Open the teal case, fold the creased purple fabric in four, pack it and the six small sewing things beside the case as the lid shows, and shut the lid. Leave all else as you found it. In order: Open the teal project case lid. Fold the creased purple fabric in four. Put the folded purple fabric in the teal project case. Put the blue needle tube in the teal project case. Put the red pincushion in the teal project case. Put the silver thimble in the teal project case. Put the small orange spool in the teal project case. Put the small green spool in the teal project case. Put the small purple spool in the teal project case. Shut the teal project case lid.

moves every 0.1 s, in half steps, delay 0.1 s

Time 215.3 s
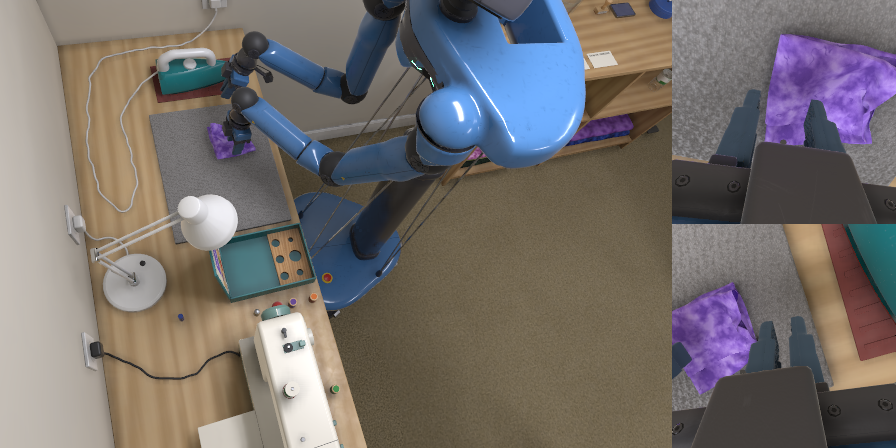C565 R474844500461592493486501599014e574813497 L485857460488599496463500593041e558801418

R498500502502502502500
hold
hold
hold
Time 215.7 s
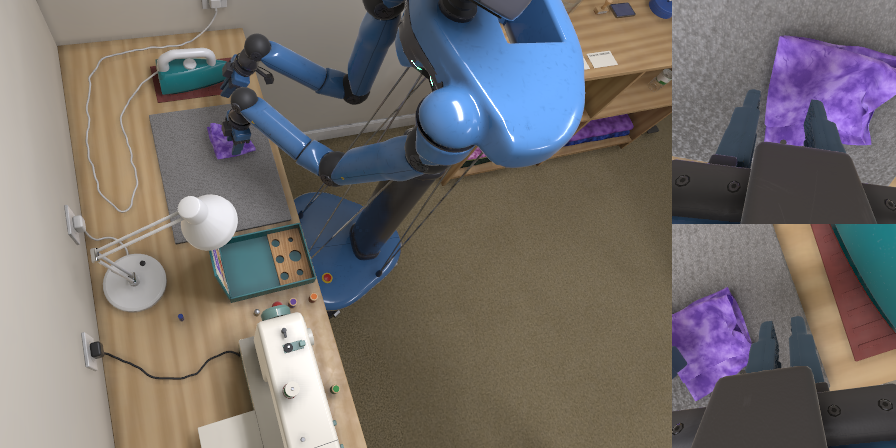C565 R474844501460591496488499599014e574813497 L485857460488599496463500593041e558801418

hold
L502516500502498500500
L504534498
L504538498502500500500
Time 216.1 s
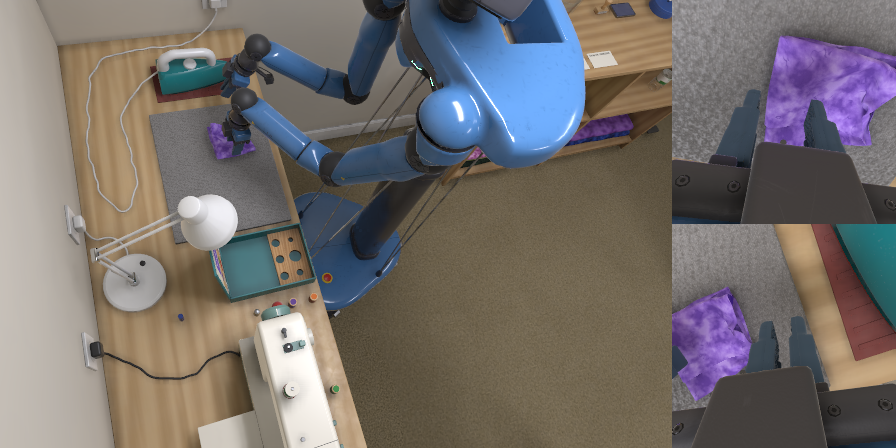C565 R474844501460591496488499599014e574813497 L485860460488599496462499593041e558802417

L502536500504500502500
L500528502
L498518508
L495508516
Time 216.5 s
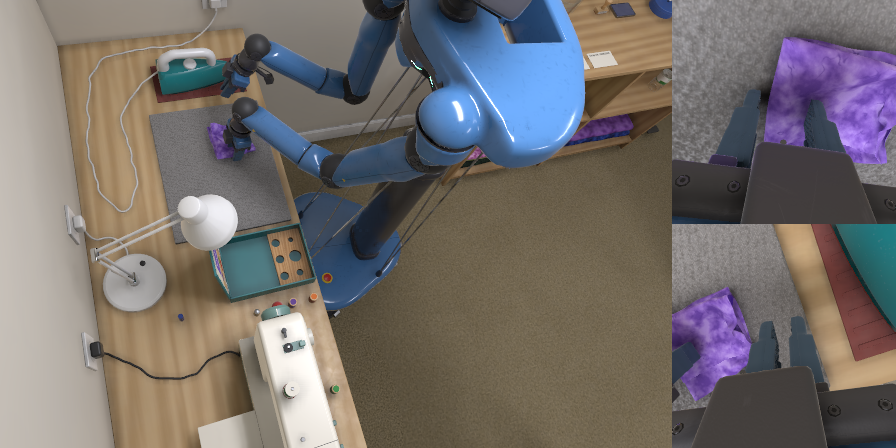C565 R474844501460591496488499599014e574813497 L485867460488599498462497593041e558802417

L493504518
L497504512
hold
hold
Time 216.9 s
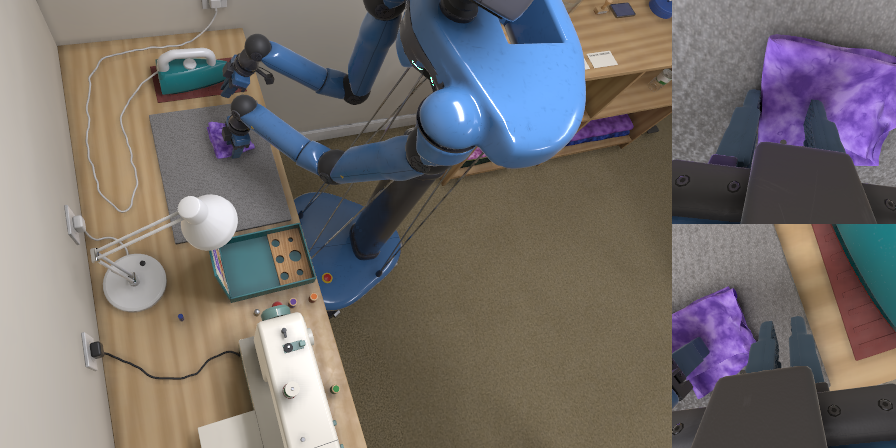C565 R474844501460591496488499599014e574813497 L484867463487599498462497593041e557800419

R500500500
L500504500500500498494
hold
L500504500498500500500
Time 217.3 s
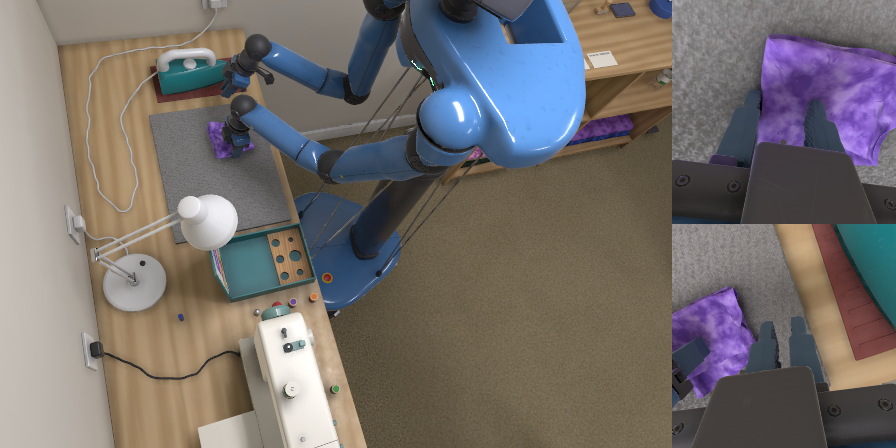C565 R474844501460591496488499599014e574813497 L484867463488599499462497593036e557800419

L502504500498500500494
L502504498
L502504496498500500494
hold
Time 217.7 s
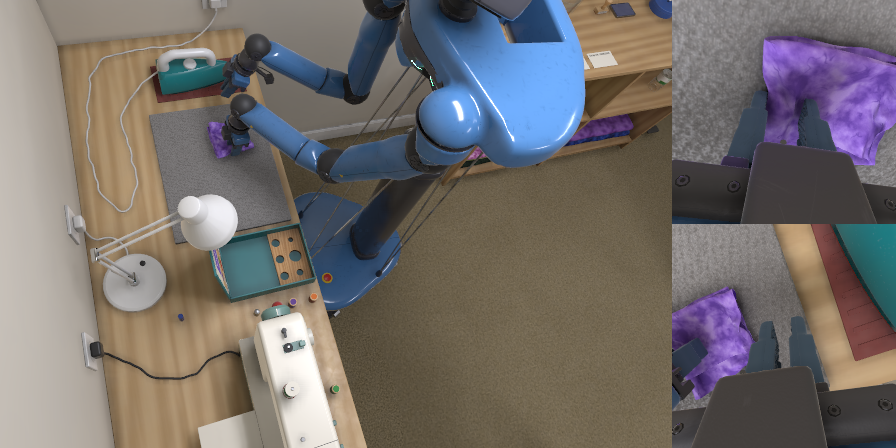C565 R474844501460591496488500599014e574813497 L484867464488599498462497593025e557800419

L502504496500500498494
hold
L502504496498500500494
hold
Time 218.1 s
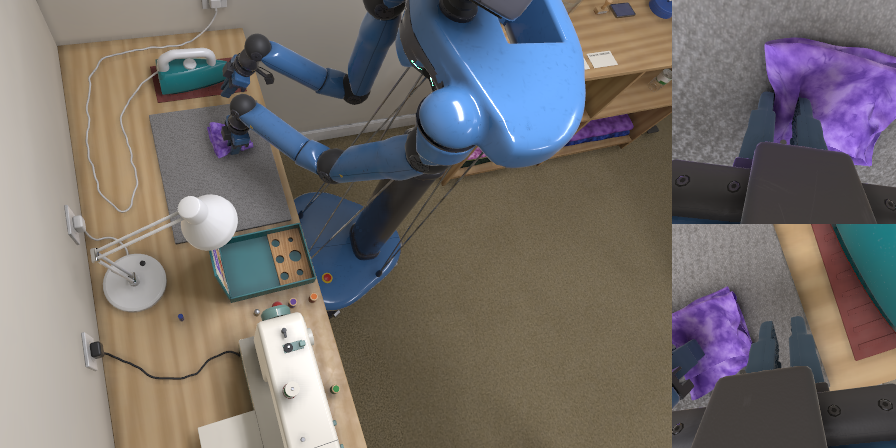C565 R474844501460591496488499599014e574813497 L484867463488599499463497593013e557800419

L502504498498500500495
hold
L502504496500500498497
hold
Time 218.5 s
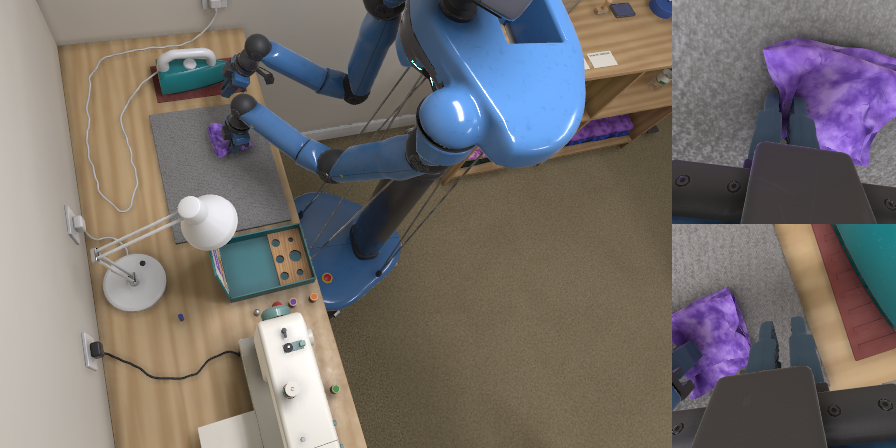C565 R474844501460591496488499599014e574813497 L484867463488599498463497593008e557800419

hold
hold
L502500498498498500497
L502498498
L502500496
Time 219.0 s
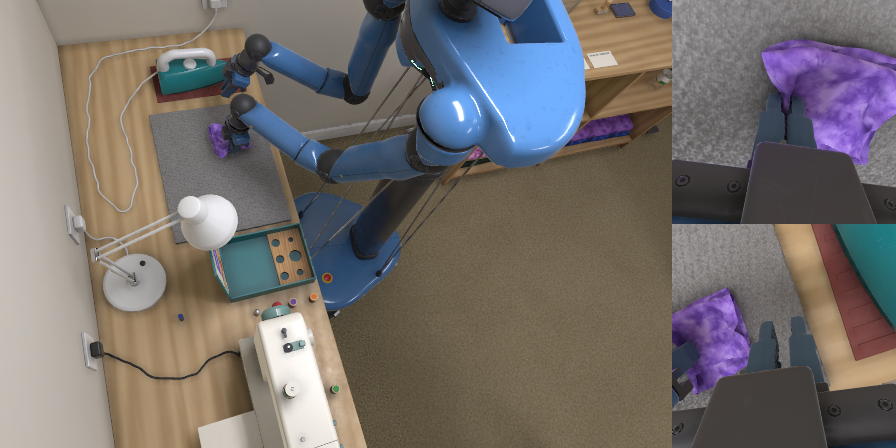C565 R474844501460591496488499599014e574813497 L484866464488599498462497592005e557800419

hold
L502504496500500500497
hold
L502502498
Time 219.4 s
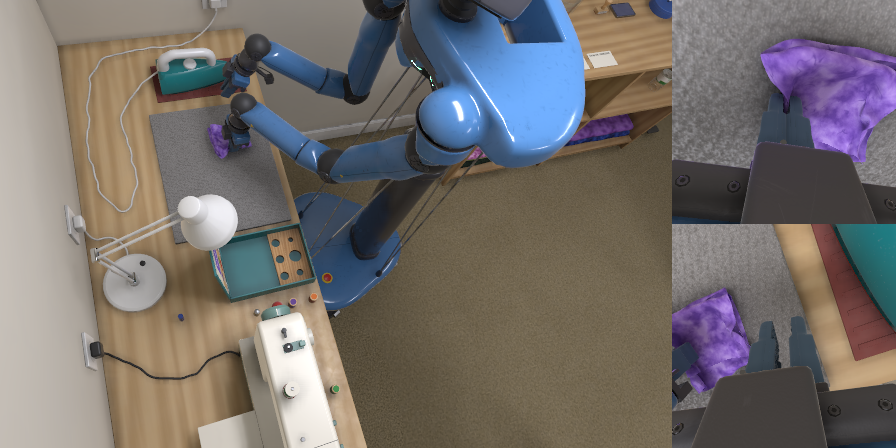C565 R474844501460591496488500599014e574813497 L484866463487599498462497592003e557800419

L503494490
L505480480500500500500
L507460470500502504500
L510444459500502506500
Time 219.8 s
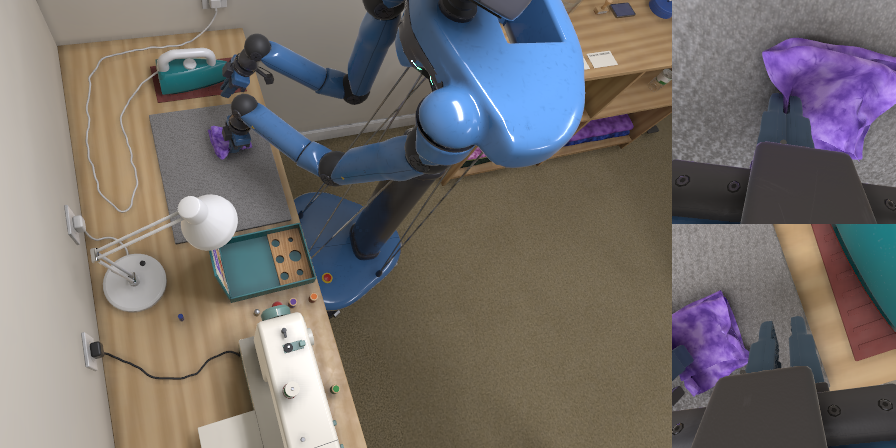C565 R474844501460591495488500599014e574813497 L485863460487599498462497593003e560803416

L511442447500502506500
L511446439498502506500
L512452427498502508500
L512460413498502508500
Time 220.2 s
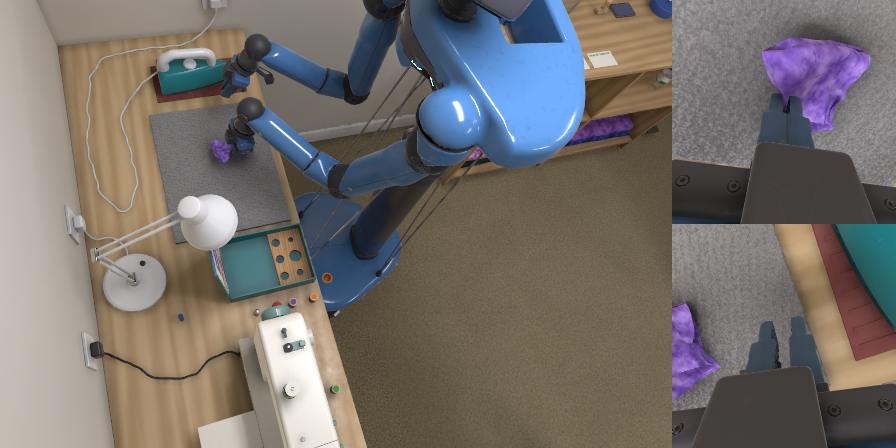C565 R474844501460591495488500599014e574813497 L487851448481598499464494593003e567807408

L511468403500502508500
L513474399500502508500
L515478397498502508500
L513478397498502508500
